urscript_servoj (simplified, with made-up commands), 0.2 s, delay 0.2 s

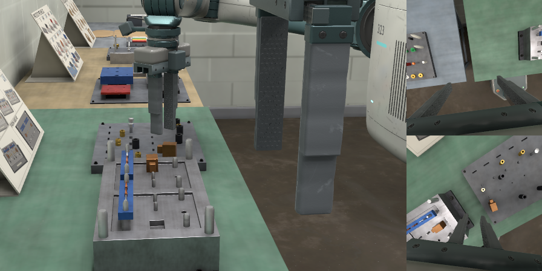R joints 93 50 -86 123 -85 94 -66, 504 -233 97, 0 0 -100, -65 -76 0, 34. L joints 126 76 -95 107 -72 116 -145, 446 504 278, 0 0 -100, 0 -100 0, 128. Torso joints 664. Base. Camera 570 937 435, -12 -95 -29, -99 12 1
right: servoj([1.6271, 0.8689, -1.5008, 2.1388, -1.4842, 1.6424, -1.1593])
right: rq_move(187)
left: servoj([2.1934, 1.3347, -1.6554, 1.8761, -1.2567, 2.0172, -2.5342])
left: rq_move(0)
set_torso([0.664])
set_base([0.000, 0.000, 0.0000])

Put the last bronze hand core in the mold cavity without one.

right: servoj([1.5612, 1.0369, -1.4943, 2.1827, -1.5390, 1.6259, -1.7733])
left: servoj([2.1919, 1.3340, -1.6563, 1.8754, -1.2582, 2.0162, -2.5350])
set_base([0.000, 0.000, -0.0003])
